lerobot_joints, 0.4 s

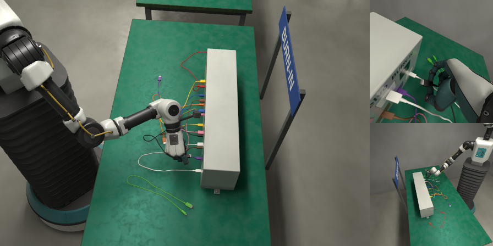R joints 7 35 79 -4 -98 130, 345 -597 101, 20 -19 -96, -68 -73 0, 4, tips 17 32 107, 24 57 109, 6 46 63, -10 44 55, -22 42 51. Torso joints 439. Base. Camera -131 -1110 1344, 39 42 -82, 77 -64 3
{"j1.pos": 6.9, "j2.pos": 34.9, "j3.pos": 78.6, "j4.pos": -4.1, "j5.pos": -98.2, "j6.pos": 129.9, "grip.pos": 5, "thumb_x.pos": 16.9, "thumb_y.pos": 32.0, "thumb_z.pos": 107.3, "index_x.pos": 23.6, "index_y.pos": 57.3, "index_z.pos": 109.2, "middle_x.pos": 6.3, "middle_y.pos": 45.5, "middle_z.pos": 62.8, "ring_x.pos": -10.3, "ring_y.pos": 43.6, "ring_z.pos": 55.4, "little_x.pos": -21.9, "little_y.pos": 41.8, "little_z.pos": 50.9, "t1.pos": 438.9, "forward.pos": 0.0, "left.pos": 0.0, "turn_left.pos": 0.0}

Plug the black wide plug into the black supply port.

{"j1.pos": 6.9, "j2.pos": 34.9, "j3.pos": 78.6, "j4.pos": -4.1, "j5.pos": -98.3, "j6.pos": 129.9, "grip.pos": 0, "thumb_x.pos": 17.9, "thumb_y.pos": 39.0, "thumb_z.pos": 102.3, "index_x.pos": 20.9, "index_y.pos": 45.0, "index_z.pos": 100.5, "middle_x.pos": 6.3, "middle_y.pos": 45.5, "middle_z.pos": 62.9, "ring_x.pos": -9.9, "ring_y.pos": 43.3, "ring_z.pos": 55.6, "little_x.pos": -21.4, "little_y.pos": 41.8, "little_z.pos": 51.2, "t1.pos": 438.9, "forward.pos": 0.0, "left.pos": -0.1, "turn_left.pos": 0.0}
